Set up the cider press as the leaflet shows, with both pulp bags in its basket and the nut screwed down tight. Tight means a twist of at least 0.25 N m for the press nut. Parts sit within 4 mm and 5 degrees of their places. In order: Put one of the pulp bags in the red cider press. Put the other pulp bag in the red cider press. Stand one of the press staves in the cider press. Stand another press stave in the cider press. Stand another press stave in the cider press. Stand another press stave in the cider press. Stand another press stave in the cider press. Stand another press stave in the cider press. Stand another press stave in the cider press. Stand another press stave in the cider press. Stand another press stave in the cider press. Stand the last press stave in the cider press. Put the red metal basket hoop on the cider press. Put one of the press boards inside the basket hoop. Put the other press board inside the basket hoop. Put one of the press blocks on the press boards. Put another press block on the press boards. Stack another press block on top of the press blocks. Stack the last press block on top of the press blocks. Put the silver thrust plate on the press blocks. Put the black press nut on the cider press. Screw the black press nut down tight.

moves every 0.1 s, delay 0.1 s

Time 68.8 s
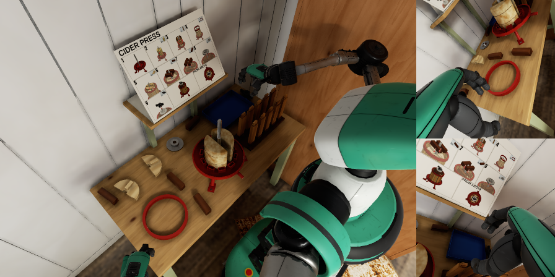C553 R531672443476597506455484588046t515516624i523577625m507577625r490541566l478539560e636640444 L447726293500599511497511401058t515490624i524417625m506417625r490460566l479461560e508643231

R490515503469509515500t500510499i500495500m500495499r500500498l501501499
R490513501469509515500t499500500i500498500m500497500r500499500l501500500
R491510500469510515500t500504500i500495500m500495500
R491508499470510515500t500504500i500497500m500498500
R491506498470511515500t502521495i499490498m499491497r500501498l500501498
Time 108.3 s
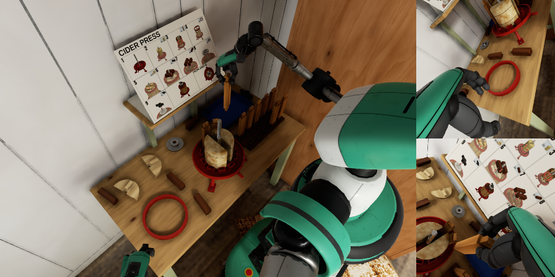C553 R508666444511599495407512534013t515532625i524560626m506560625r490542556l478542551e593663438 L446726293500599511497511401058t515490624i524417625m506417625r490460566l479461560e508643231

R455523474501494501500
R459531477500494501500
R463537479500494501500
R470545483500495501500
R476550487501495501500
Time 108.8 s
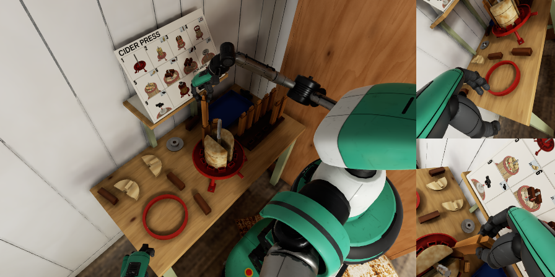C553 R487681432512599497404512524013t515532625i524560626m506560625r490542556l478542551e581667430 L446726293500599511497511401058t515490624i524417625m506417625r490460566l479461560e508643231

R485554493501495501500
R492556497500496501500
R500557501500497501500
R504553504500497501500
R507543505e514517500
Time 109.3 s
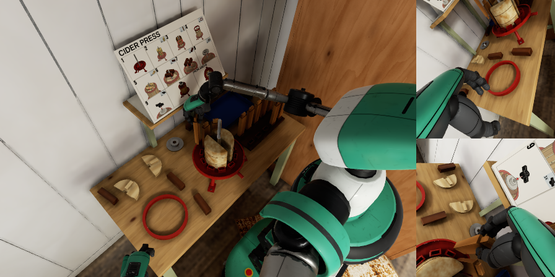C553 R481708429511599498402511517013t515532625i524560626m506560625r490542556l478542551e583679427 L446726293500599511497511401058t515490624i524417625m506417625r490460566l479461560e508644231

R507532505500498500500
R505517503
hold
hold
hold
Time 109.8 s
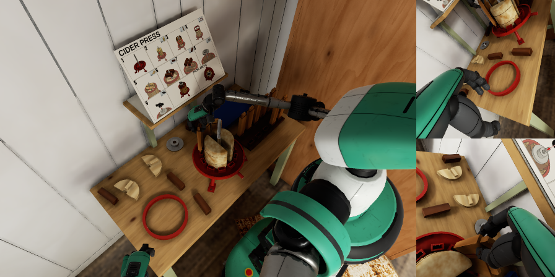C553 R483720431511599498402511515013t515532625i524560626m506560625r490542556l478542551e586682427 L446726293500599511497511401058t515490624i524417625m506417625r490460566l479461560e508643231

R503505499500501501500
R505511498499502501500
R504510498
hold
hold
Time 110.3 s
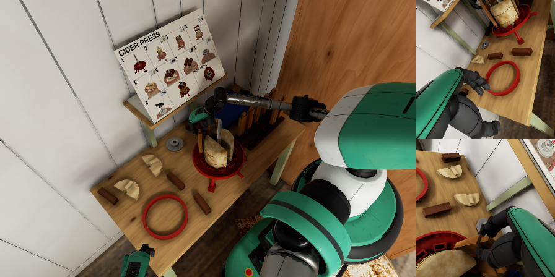C553 R484723430510599497402511516013t515532625i524560626m506560625r490542556l478542551e587684427 L447726293500599511497511401058t515490624i524417625m506417625r490460566l479461560e508643231

R500500500
R500500501500501500500
hold
R501502500
R500503500
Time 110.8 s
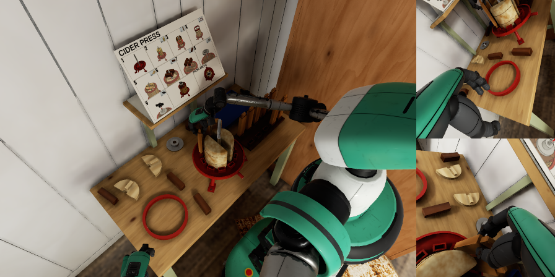C553 R484723430510599497402511517013t515532625i524560626m506560625r490542556l478542551e587684427 L446726293500599511497511401058t515490624i524417625m506417625r490460566l479461560e508643231

R500504500
R500504500
R501505500
R501505500
R500506500
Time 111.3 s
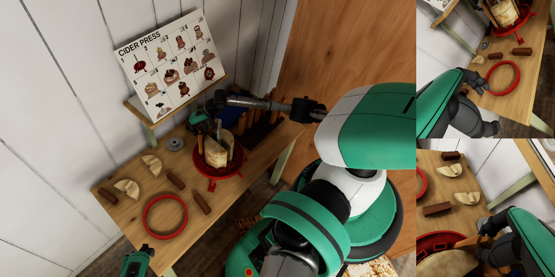C553 R484726430510599497402511517013t515532625i524560626m506560625r490542556l478542551e588685426 L446726293500599511497511401058t515490624i524417625m506417625r490460566l479461560e508643231

R500506500
R500506500
R500505500
R500505500
R500505500
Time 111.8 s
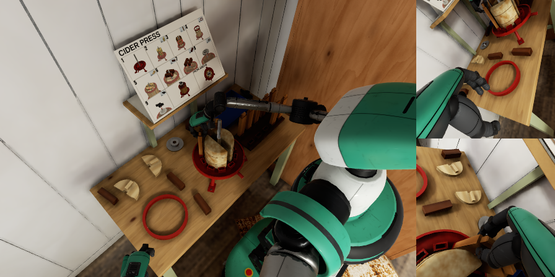C553 R484729430510599497402511517013t515532625i524560626m506560625r490542556l478542551e588686425 L446726293500599511497511401058t515490624i524417625m506417625r490460566l479461560e508643231

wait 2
R501502500
hold
R500500501
hold
R500500500
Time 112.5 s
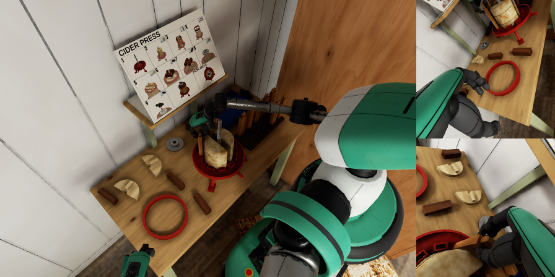C553 R484729430510599497402511517013t515532625i524560626m506560625r490542556l478542551e588686425 L446726293500599511497511401058t515490624i524417625m506417625r490460566l479461560e508643231

hold
Rt502516495i498491497m500493498r500501499
Rt501507498i499496499m500497499
Rt500499500i500501500m500501500r500499500
Rt500499500i500501500r500499500
Rt500499500i500502500m500502500
Rt500498500i500502500m500502500
Rt500496500i500505500m500504500r500500501l500500501
Rt500493500i500508500m500507500r500500503l500499501
Rt500495500r500499503l501498505
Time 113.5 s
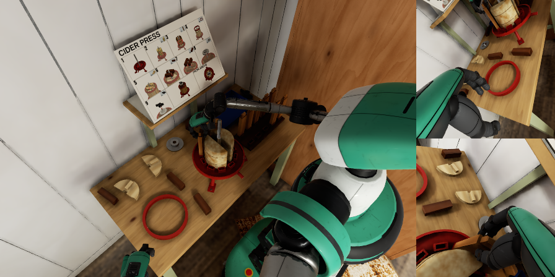C553 R484729430510599497402511517022t515527625i524565626m506565626r490542557l478542551e588686425 L446726293500599511497511401058t515490624i524417625m506417625r490460566l479461560e508643231

Rr500499507l500499503
Rl500499503
Rl501498503
Rr500500502
R500494500r500500502l501499502
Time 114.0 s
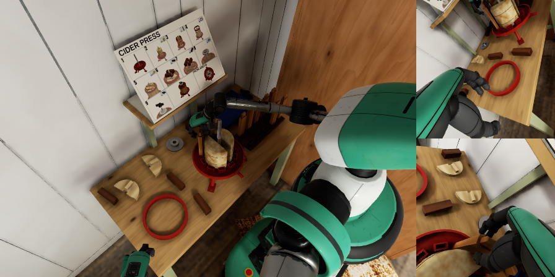C553 R484729430510599497402511517032t515523625i524570626m506570626r490541564l479538557e588686425 L446726293500599511497511401058t515490624i524417625m506417625r490460566l479461560e508643231

R500487500l500500501
R500478500
R501474500l500501501
R504474499
R508477498l500501501
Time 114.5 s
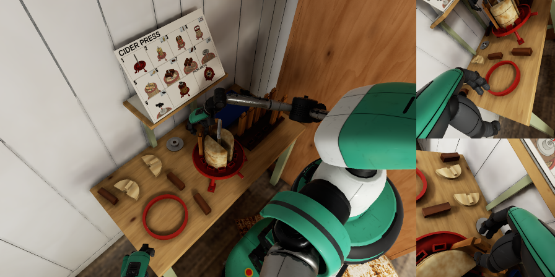C553 R485719430510599497402510517032t515523625i524570626m506570626r490541566l479539559e587683427 L446726293500599511497511401058t515490624i524417625m506417625r490460566l479461560e508643231

R511476500499502500500
R513472505499503500500l500500501
R516469517500506499500
R519469530500509498500
R528478538500511499500
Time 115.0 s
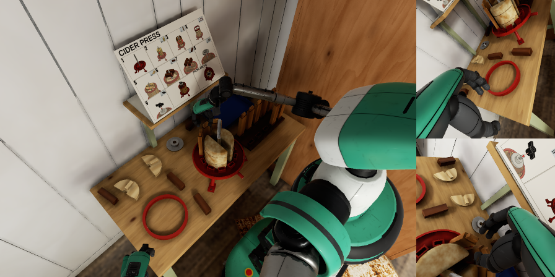C553 R491707434510599496403511523032t515523625i524570626m506570626r490541566l479539560e592679432 L446726293500599511497511401058t515490624i524417625m506417625r490460566l479461560e508643231

R538490538500510499500
R546502535500509499500e541502515
R549507532500507499500
R550511529500506499500
R550512527500506499500
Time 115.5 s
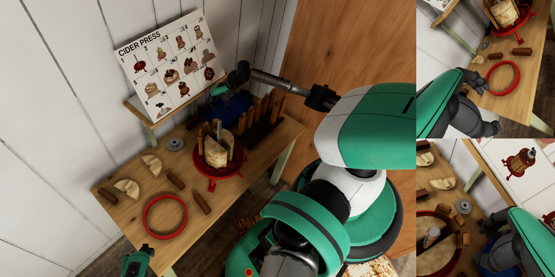C553 R511705452510599495408512538032t515523625i524570626m506570626r490541566l479539560e612680438 L447726293500599511497511401058t515490624i524417625m506417625r490460566l479461560e508643231

R550514526499506499500
R550516526499506499500
R550517526500506499500
R550517527500506499500
R549517527500507499500
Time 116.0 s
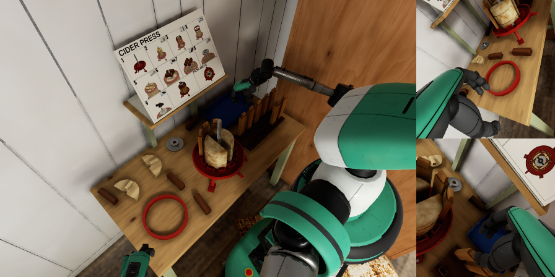C553 R537712466510599493413512548032t515523625i524570626m506570626r490541566l479539560e636680438 L446726293500599511497511401058t515490624i524417625m506417625r490460566l479461560e508643231

R548518527500507499500
R547519528500508499500
R547519529500508499500e534481493
R547519529500508499500
R548519528500508499500
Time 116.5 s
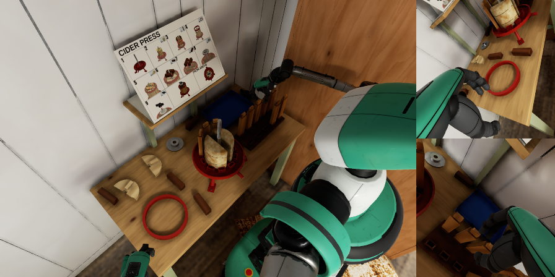C553 R561722480511599492421513559032t515523625i524570626m506570626r490541566l479539560e655672434 L446726293500599511497511401058t515490624i524417625m506417625r490460566l479461560e508643231

R545520527500508500500
R543519525500508500500
R535515520500506500500
R526511514500504499500
R514506508
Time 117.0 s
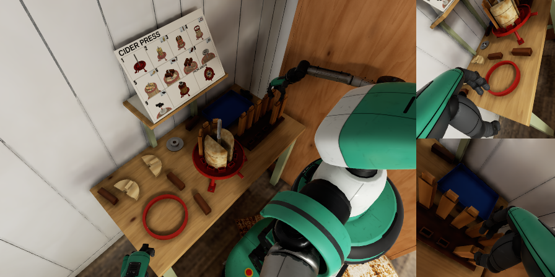C553 R582731492510599490429514569032t515523625i524570626m506570626r490541566l479539560e663665432 L447726293500599511497511401058t515490624i524417625m506417625r490460566l479461560e508643231

R506502503500501500500
hold
hold
hold
hold
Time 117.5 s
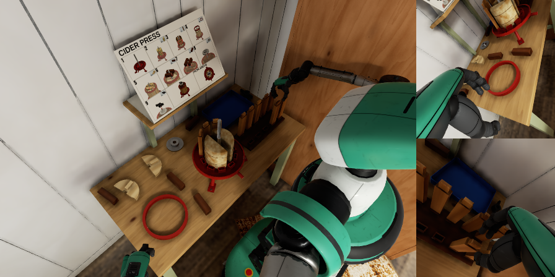C553 R585732493510599490430514570032t515523625i524570626m506570626r490541566l479539560e664664431 L446726293500599511497511401058t515490624i524417625m506417625r490460566l479461560e508643231

R499510500
R499521500
R500528500
R500527501500501501500
R500525500
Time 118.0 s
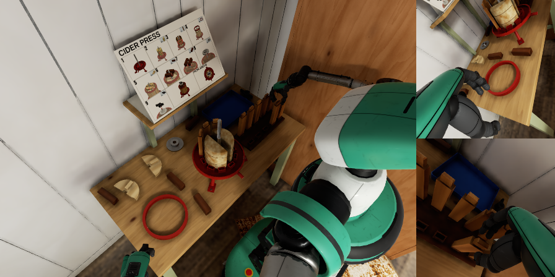C553 R584742494509599490430514570032t515523625i524570626m506570626r490541566l479539560e662669431 L446726293500599511497511401058t515490624i524417625m506417625r490460566l479461560e508643231

R500521500
R500513499
hold
hold
hold
Rt500504499i499495499m500496499
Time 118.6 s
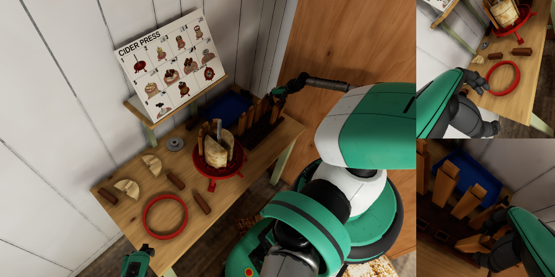C553 R584748493509599490430514570032t515523625i524570626m506570626r490541566l479539560e661672431 L446726293500599511497511401058t515490624i524417625m506417625r490460566l479461560e508643231

Rt500506499i499492499m500494499
Rt500506500
Ri500495500m500495500
Rt500503500i500496500m500496500
Rt500504500i500496500m500496500
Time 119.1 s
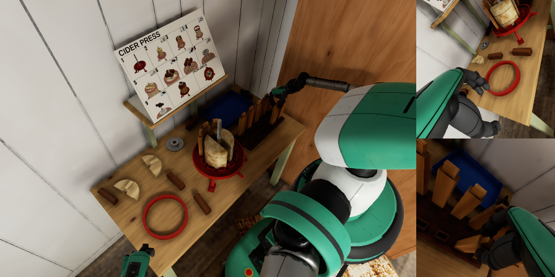C553 R584748493509599490430514570018t515529625i523562625m506562625r490541566l479539560e661672431 L446726293500599511497511401058t515490624i524417625m506417625r490460566l479461560e508643231

Rt500502500m500495500
Rt500501500i500499500m501500500
Rt501508498i500497499m500498499l500500499
Rt502515495i499494498m500496497r500500497l500500497
Rt502519494i499492497m499492496l501500497
R500499500t502517495
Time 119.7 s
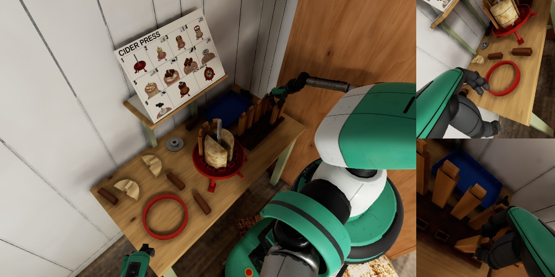C553 R584748493509599490430514570014t515531624i524560625m506561625r490541564l479539558e661672431 L446726293500599511497511401058t515490624i524417625m506417625r490460566l479461560e508643231

R500491500i498490497m499492497r500500497l501501497
R500482500
R499473499500499500500r500500497
R497467496500497500500i499491497r500500497l500500498
R490462488500493500500
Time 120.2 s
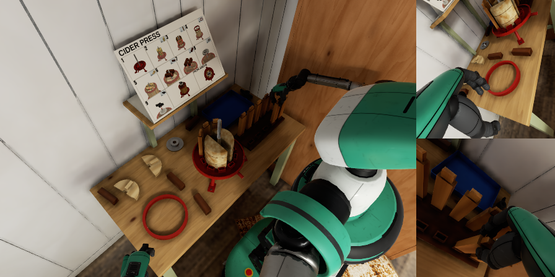C553 R584738493509599490429513569014t515532624i523560626m506560625r491541560l479540554e663667431 L446726293500599511497511401058t515490624i524417625m506417625r490460566l479461560e508643231

R482459479500489500500r499501497l500500498
R475460470499485500500
R471462465499483500500
R468466462499481501500t501517495r500501499l500501499
R468469460499480501500
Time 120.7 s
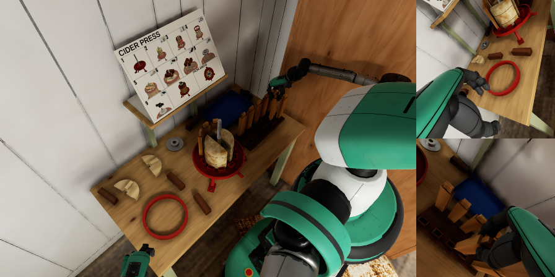C553 R573720480511599492415513552013t515532624i524560626m506560625r490541557l479540552e663663432 L446726293500599511497511401058t515490624i524417625m506417625r490460566l479461560e508643231

R468471458499480500500
R467472457499481500500
R467474457499482501500
R468475456499482501500
R468476456499483501500
